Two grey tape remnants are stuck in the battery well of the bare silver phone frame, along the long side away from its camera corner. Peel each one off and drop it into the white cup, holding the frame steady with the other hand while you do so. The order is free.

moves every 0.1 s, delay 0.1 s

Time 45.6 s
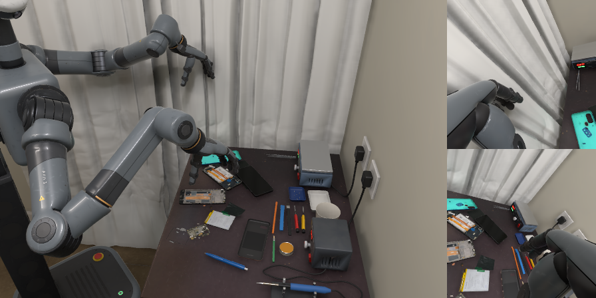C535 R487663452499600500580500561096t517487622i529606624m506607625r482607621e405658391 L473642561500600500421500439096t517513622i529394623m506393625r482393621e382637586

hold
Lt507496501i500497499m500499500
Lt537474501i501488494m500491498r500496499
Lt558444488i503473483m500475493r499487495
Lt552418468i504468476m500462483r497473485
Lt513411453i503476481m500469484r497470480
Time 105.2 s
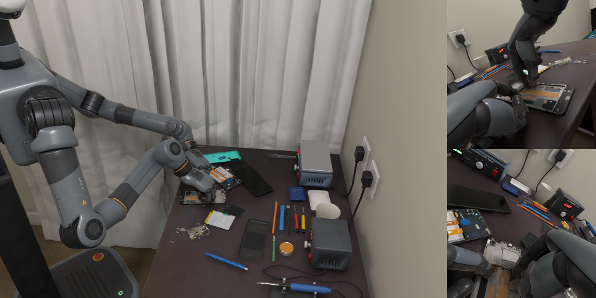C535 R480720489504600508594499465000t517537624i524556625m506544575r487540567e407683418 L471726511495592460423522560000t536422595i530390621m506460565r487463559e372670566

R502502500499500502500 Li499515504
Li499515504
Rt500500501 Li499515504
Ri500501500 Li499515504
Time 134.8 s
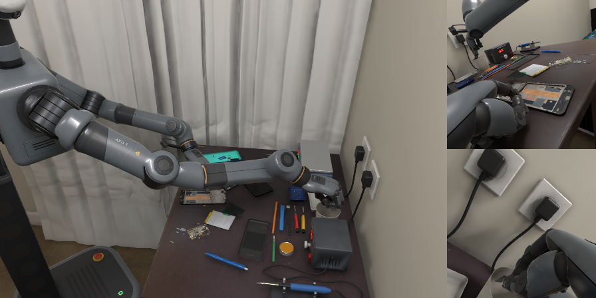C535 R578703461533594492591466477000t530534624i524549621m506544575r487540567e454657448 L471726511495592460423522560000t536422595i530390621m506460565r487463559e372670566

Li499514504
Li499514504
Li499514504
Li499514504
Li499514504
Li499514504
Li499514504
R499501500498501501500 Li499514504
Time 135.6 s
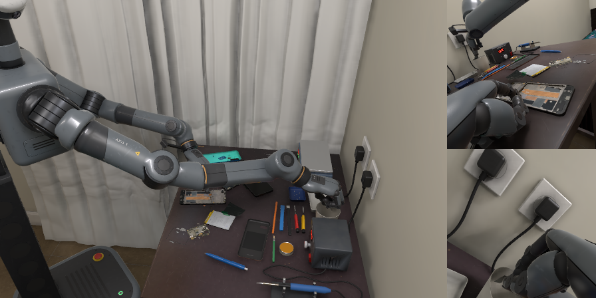C535 R578703461533594491591466477000t530534624i524549620m506544575r487540567e454657448 L471726511495592460423522560000t536422595i530390621m506460565r487463559e372670566

R495500500492503502500 Li499514504
R491500501488504503500 Li499514504
R489500501486505504500 Li499514504
R491501500488504504500 Li499514504
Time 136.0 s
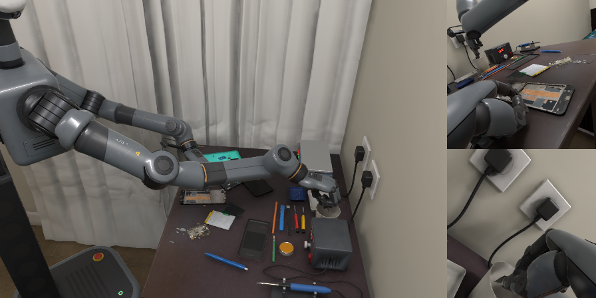C535 R574703461529593476591466477000t530534624i524549620m506544575r487540567e454658449 L471726511495592460423522560000t536422595i530390621m506460565r487463559e372670566

R497501501494502502500 Li499514504
Li499514504
Li499514504
Li499514504
Rt509516495i500502502 Li499514504
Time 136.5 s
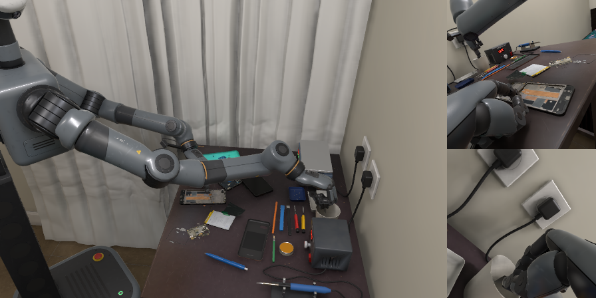C535 R573703461527592470591466477000t530534624i524549620m506544575r487540567e454658450 L471726511495592460423522560000t536422595i530390621m506460565r487463559e372670566

Rt511521492 Li499514504
Rt510523490 Li499514504
Rt508518491 Li499514504
Rt508504496 Li499514504
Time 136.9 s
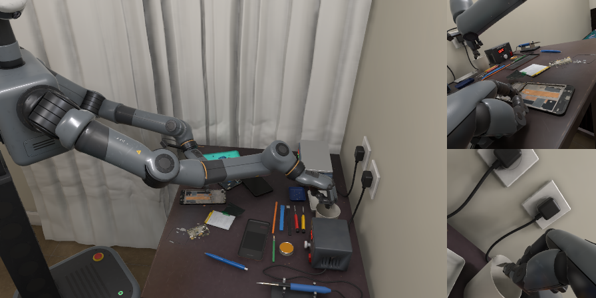C535 R573703461527592470591466477000t541555616i524551622m506544575r487540567e454658450 L471726511495592460423522560000t536422595i530390621m506460565r487463559e372670566

Rt507487503 Li499514504
Rt500476508 Li499514504
Rt491472510 Li499514504
Rt490472508 Li499514504
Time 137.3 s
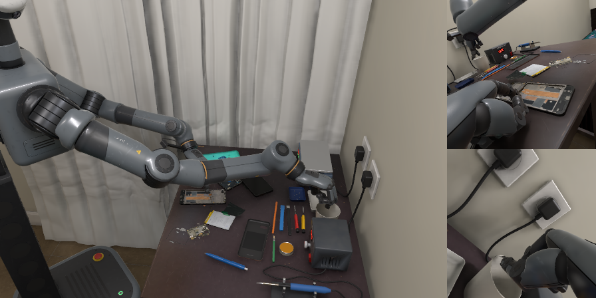C535 R573703461527592470591466477000t547543619i524551622m506544575r487540567e454658450 L471726511495592460423522560000t536422595i530390621m506460565r487463559e372670566

Rt493477505 Li499514504
Rt497493502 Li499514504
Rt499500500 Li499514504
Li499514504
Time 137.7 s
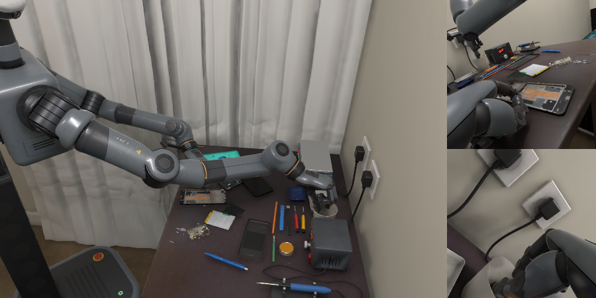C535 R573703461527592470591466477010t538520626i524551622m506544575r487540567e454658450 L471726511495592460423522560000t536422595i530390621m506460565r487463559e372670566

Li499514504
Li499514504
Li499514504
R501501500 Li499514504
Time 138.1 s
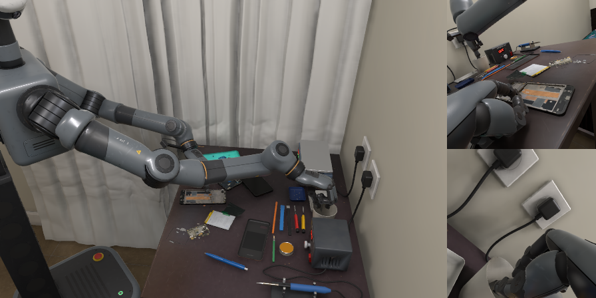C535 R573703461527592470591466477008t538523625i524551622m506544575r487540567e454658450 L471726511495592460423522560000t536422595i530390621m506460565r487463559e372670566

R501496500 Li499514504
R501492500 Li500514504
R501493504505498499500 Li500514504
R501498509511496498500 Li500514504
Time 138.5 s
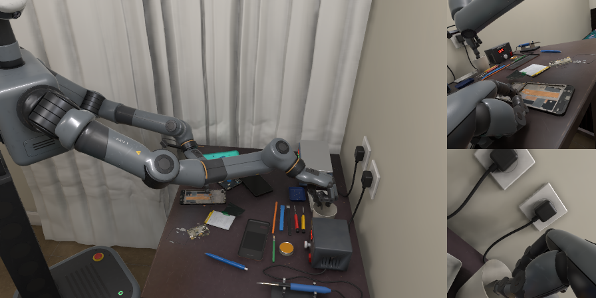C535 R573700462528592473591466477008t538523625i524551622m506544575r487540567e454658448 L471726511495592460423522560000t536422595i530390621m506460565r487463559e372670566

R501501508513496497500 Li499514504
R501501505513496497500 Li499514504
R501502503509497498500 Li500514504
R501502501 Li500514504
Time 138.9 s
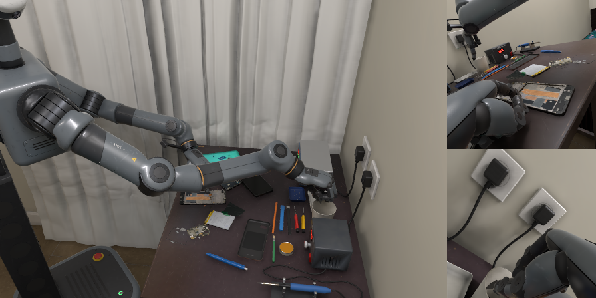C535 R573700464533594491591466476008t538523625i524551622m506544575r487540567e451661443 L471726511495592460423522560000t536422595i530390621m506460565r487463559e372670566

Li500514504
Li500514504
Li500514504
Rt487506500i501510502 Li500514504
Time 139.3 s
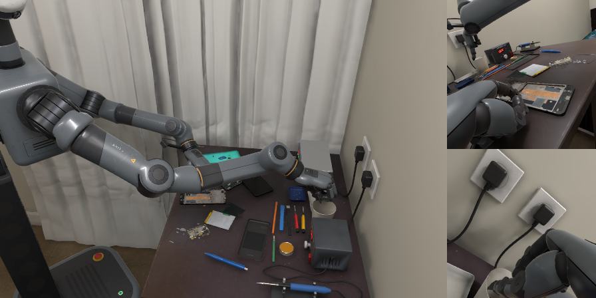C535 R573700465533594491591466476008t538523625i524551622m506544575r487540567e451661443 L471726511495592460423522560000t536422595i530390621m506460565r487463559e372670566

Rt479509498i501511503 Li500514504
Rt479510497i501510502 Li500514504
Rt486507497 Li500514504
Rt489504497 Li500514504
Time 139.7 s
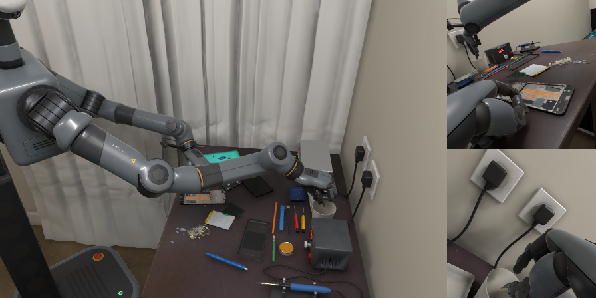C535 R573700465533594491591466476003t516533623i525562625m506544575r487540567e451661443 L471726511495592460423522560000t536422595i530390621m506460565r487463559e372670566

Li500514504
Rt496500499 Li500514504
Rt498499500 Li500514504
Rt502498501 Li500514504
